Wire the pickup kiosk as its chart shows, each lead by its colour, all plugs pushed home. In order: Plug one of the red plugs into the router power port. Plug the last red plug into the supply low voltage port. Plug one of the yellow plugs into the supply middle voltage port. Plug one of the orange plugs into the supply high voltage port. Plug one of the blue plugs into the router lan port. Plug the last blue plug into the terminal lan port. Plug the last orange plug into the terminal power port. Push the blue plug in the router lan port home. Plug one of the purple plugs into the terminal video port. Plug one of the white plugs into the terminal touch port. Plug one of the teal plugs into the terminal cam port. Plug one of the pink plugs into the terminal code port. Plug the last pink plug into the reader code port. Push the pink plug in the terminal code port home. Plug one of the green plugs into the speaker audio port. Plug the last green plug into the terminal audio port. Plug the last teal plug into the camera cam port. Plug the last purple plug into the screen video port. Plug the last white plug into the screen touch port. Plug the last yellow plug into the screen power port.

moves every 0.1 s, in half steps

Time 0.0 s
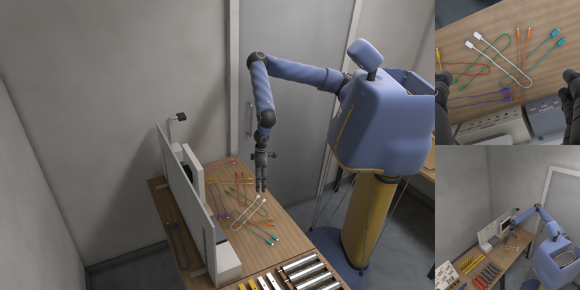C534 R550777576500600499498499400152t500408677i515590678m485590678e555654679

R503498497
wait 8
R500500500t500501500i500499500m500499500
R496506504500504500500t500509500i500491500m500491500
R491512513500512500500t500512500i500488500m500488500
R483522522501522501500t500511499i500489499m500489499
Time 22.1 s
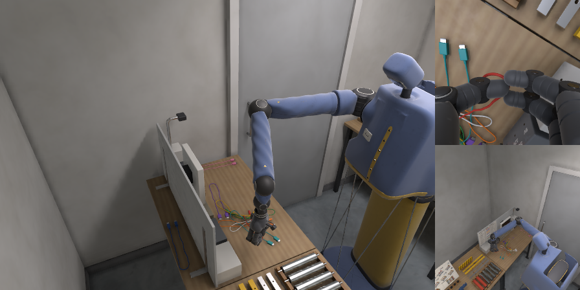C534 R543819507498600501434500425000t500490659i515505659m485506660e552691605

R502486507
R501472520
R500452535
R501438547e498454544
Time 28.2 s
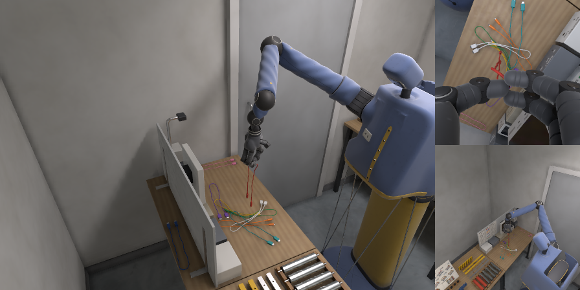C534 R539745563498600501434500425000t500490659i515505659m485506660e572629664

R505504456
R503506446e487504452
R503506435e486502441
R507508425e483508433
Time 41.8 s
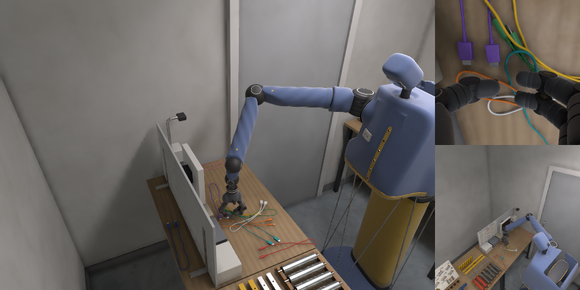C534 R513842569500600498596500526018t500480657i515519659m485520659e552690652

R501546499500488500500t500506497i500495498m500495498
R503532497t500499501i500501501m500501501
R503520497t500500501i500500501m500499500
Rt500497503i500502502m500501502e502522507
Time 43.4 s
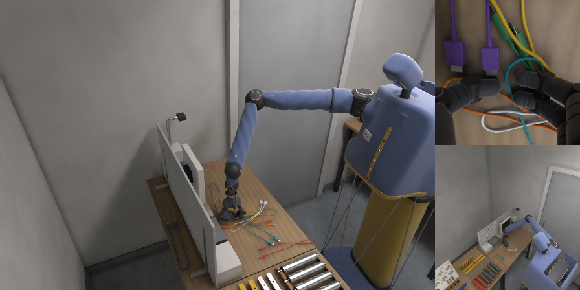C534 R513850569501600498595500530016t500480659i515518660m485518660e552697650

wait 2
Rt500502500m500499500
Rt500506500i500495500m500495500
R501500499m500495500
Rt500504500i500495500m500495500
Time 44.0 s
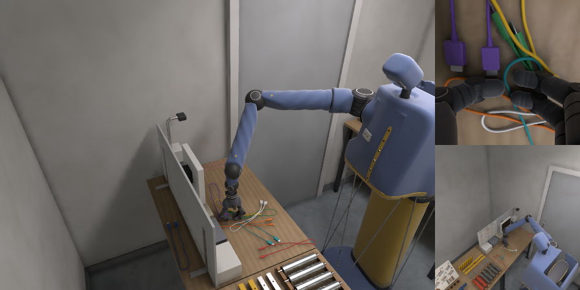C534 R513850569501600498595500530008t500485659i515516660m485515660e552697649

R503500500t500503500i500495500m500495500
Rt500503500i500495500m500495500
R501500499t500504500i500494500m500494500
Rt500504499i500499499m500494499
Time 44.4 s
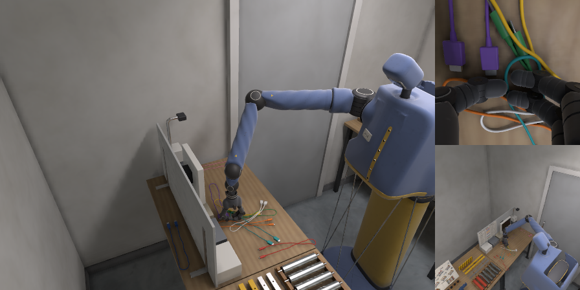C534 R514850569501600499595499530000t500489659i515513661m485510661e552697649

Rt500504499m500494499
Rt500504499m500494499
Rt500504500
Rt500505499m500499499
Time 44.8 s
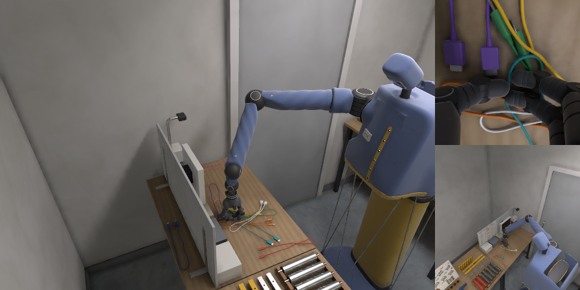C534 R514850569501600499595499530000t500491659i515514660m485507661e552697649

Rt500501499i500499500m500498499
Rt500503497i500496499m500495497
Rt500506495i500494497m500492496
Rt500507495i500494497m500492496
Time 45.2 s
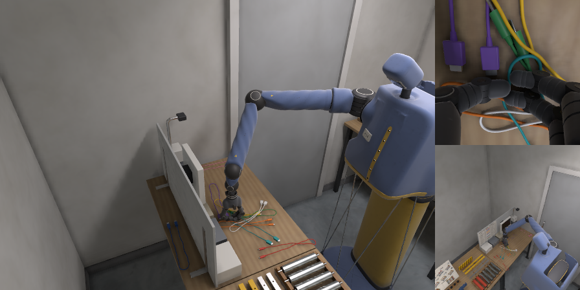C534 R514850569501600499595500530000t500492659i515512659m485506661e552697649

hold
hold
hold
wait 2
R503484500
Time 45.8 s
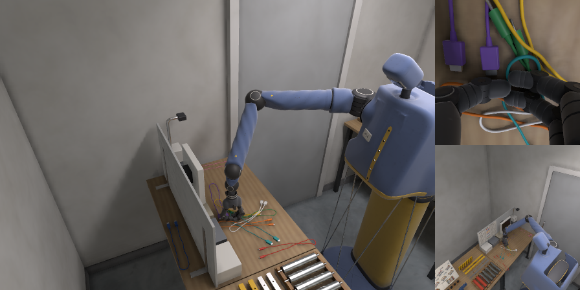C534 R514850569501600498595500530000t500492659i515510658m485506661e552698649

R504466498
R507440498
R511420497
R513408495e505446518
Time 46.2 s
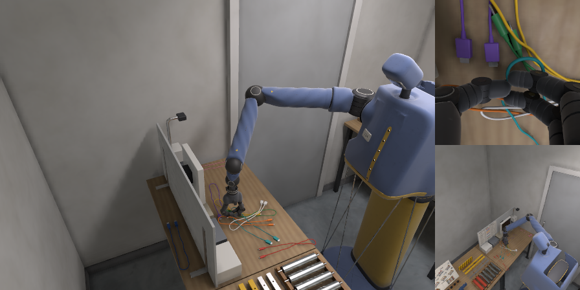C534 R514839569500600498595500530000t500493658i515509658m485506661e552691653

R517408494e506444517
R517408494e506448511
R517410494e508450512
R517410494e509450511
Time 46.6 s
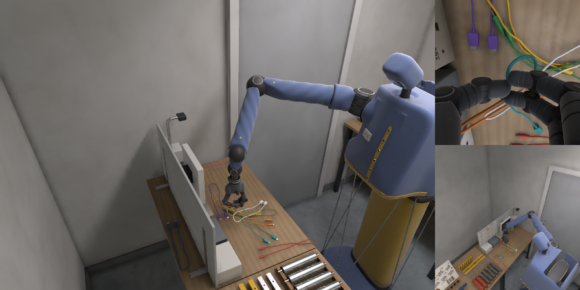C534 R517820568500600498595501530000t500493658i515509658m485506661e554678657

R518410495e510452512
R518408495e512448514
R518408495
R520410496
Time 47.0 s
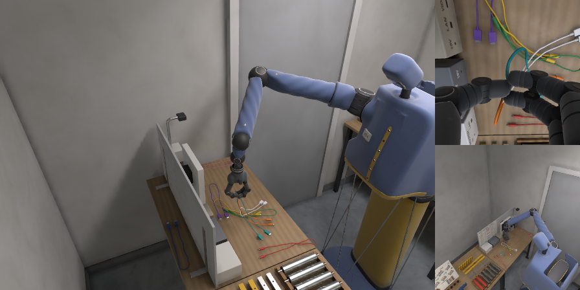C534 R521801567500600498595501530000t500493658i515509658m485506660e557666661

R520410496
R518410498
R518410498e516452509
R518410498e517450508
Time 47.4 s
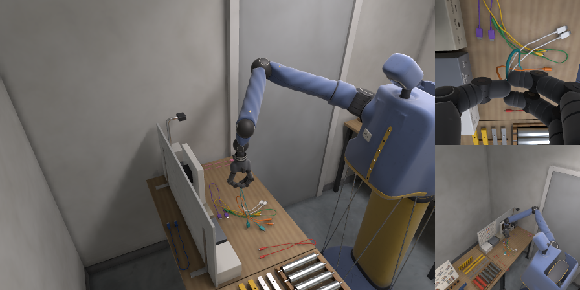C534 R524782567500600498595501530000t500493658i515509658m485506660e561656664

R521410498e519452509
R521412501e519456512
R520410502m500493496e519458512
R519410506e522458515
